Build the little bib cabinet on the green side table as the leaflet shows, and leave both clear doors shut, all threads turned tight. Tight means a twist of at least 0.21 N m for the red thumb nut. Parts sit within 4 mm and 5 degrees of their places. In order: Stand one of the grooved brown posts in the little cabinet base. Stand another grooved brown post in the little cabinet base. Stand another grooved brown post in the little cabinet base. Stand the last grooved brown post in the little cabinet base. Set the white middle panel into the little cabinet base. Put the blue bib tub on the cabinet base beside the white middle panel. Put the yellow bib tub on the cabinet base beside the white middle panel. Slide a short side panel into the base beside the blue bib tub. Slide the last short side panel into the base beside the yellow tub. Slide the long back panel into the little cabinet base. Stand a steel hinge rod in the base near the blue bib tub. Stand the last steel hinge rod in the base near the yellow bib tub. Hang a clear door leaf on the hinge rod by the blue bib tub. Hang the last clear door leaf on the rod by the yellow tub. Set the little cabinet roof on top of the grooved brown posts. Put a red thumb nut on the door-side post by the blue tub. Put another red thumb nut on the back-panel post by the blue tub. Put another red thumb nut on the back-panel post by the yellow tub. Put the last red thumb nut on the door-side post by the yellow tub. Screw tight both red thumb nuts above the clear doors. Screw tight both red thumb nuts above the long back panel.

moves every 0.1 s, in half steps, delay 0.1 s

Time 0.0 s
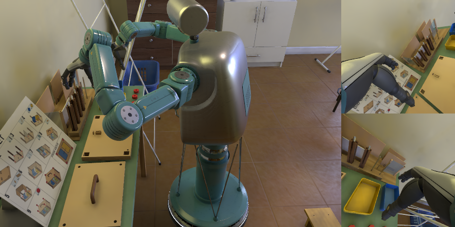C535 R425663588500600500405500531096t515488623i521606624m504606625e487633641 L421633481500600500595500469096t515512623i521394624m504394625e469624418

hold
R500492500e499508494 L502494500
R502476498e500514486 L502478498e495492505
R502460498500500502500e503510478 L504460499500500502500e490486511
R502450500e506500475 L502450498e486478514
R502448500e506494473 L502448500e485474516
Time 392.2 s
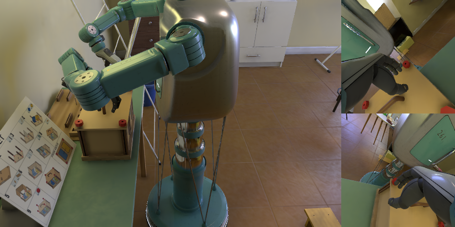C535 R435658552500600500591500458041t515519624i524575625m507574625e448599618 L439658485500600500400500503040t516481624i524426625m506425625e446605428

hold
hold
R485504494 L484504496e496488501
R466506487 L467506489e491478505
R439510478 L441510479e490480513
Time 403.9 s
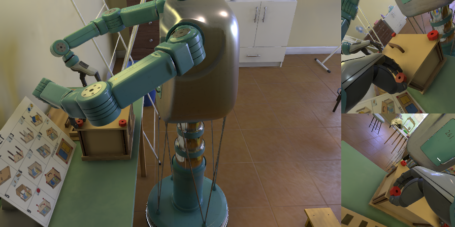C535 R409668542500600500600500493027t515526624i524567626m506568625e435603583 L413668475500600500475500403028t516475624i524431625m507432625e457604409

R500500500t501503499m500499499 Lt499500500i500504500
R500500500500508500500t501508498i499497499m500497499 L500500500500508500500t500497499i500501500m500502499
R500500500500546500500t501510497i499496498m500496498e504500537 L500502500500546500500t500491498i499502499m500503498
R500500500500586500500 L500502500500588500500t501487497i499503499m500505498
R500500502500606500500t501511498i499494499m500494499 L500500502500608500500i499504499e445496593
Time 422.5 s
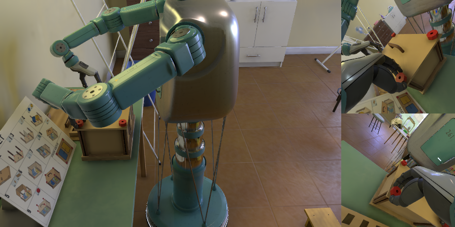C535 R408668542500600500600500493027t515526624i524567625m506568625e435602583 L413668475500600500475500403027t515475624i524432625m507432626e457605409

R500500500500504500500t500508498i499497499m500497499 L500500500500504500500t500497499i499500500m500502499
R500500500500536500500t501512497i499495499m500495498 L500502500500532500500t501491498i499501499m500504498
R500500500500578500500e512502569 L500502500500566500500t501489497m500505498e461498553
R500500502500604500500t501512497i499493499m500492498 L500500502500588500500t500491498i500503499
R500500502500610500500i499493498 L500500502498594500500t499491498i500504499
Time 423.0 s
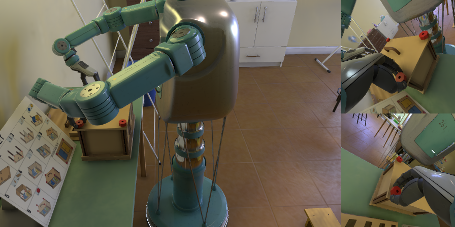C535 R409668542500600500594500466024t515528624i524566625m506568625e436602589 L413668474500600500453500412025t516473624i523433625m507433625e453605414

R498500502500612500500e543500604 L502500502498594500500t499490498m499506498
R498500502500612500500 L502500500500594500500t499489497
R498500502500606502500 L500500500500590500500
R498500502500600502500e540478571 L500500502498584500500e480484564
R498500502498576502500 L500500502498584500500
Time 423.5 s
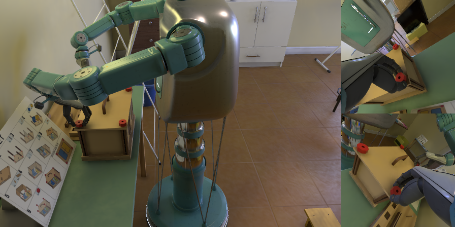C535 R409668542500600501523501403023t515529624i524566625m507568625e446602614 L413668475500600501403500477024t516473624i524434624m506434625e444604435

R498498502498538502500 L500500500498590500500
R496500501498512500500t500506499i500497500m500496499 L500500500498574500500t499495499i500502500m500503499
R496500501500506500500t500501500i500501500m500500499 L502498500500542502500t500501500i500501500m500501500
Rt500499500m500501500 L502498500500516502500i500499500m500499500
R498500502500502502500t500499500i500502500m500502500 L500500500t500501500i500498500m500498500
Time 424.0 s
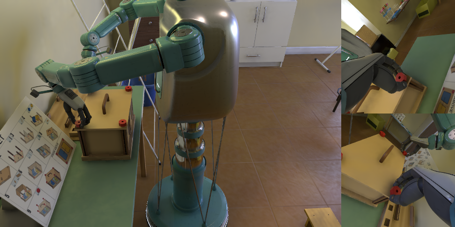C535 R409668542501600500487500401025t516528624i524566626m507568626e450599621 L413668475500600500408500540025t516474624i524434625m506434625e441601444

R498500502502480502500t500498500i500502500m500502500 L500500500500480500500t499501500i500497500m500497500
R498500502502444500500t500497500i500503500m500503500 L500500500500442500500t499502500i500496500m500497500e502504484
R498500500500416500500t499493500i499507500m500507500 L498502498500414500500t499506500i500494500m500494500
R500500498498406500500i499507499m500505500 L498502500500406500500m500494500
R500500498500404500500i500504500m500502500 L500502500500406500500i500497501
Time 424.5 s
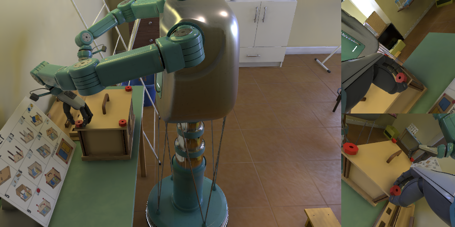C535 R408668543500600500521500402034t516524625i524572626m507573626e447601615 L413668475500600500400500507033t516477624i524429625m506429625e442602441

R500500498500406500500t500498500e457500414 L500498500500406500500m501498500e524508425
R500500498500406500500i500499500 L500500498500406500500
R500500500502406500500t500499500 L500500498502406500500
R500500500502404500500t500502500i500499500m500499500 L500500500502406500500t500498500i500501500m500501500e545502416
R500500500502404502500t500506499i500497500m499497499 L500498500500406500500t500494499i500503499m500503499
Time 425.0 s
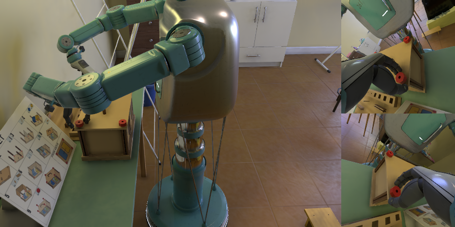C535 R408668542501600499588499452041t515519625i524575625m507575626e437603594 L413668475500600499430499428040t515481624i524426626m507425625e449605421

R500500500502426502500t500502500i500498500m500497500 L502500500500428500500t500499500i500501500m500501500
R500502502502464500500t500503500i500498500m500498500 L502500500502464500500t500495499i500503499m500503499
R498502502502490500500t500498500 Lt500501500i500500501m500501500
Lt500497500i500501500
R500500500 Lt499502501i500499501
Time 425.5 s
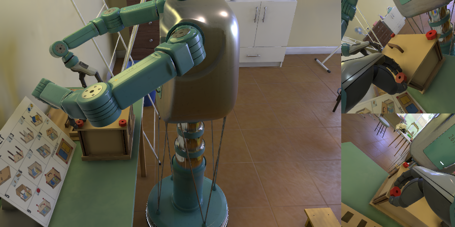C535 R408668542501600500600499502035t515523624i524573625m507572625e434602581 L413668475500600500474500403033t516476624i524429625m507428625e457605409

R500500500500512500500 L500502500500494500500
R500500500500532500500e502496525 L500502502500484500500
R500500500500538500500t500504500i500495500m500495500 L499502504500484500500t500495500i500507499m500504500
R500500500500526500500 L500500502500494500500
R500500500t500504500i500495500m500495500 L500500500500502500500t500495500i500506500m500504501
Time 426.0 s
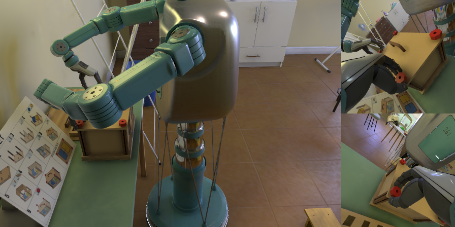C535 R408668542500600500599500485035t515522624i524571625m507571625e435601585 L413668475500600500482500402033t515477624i524429626m507429625e458605408

Rt500504500i500496500m500499500 Lt500501500i499500500m500504500
Lt500497500i499501500m500500499
Rt500499500i500499499m500498499 Lt501492498i499504499m500501499
R500500500500524502500t500504499i499497499m500496499 L500500500500522500500t501487497i500505499m500502499
R500502500500564502500t501509498i499495499m499493498 L500500500500558500500t501493498i500504499m500502500
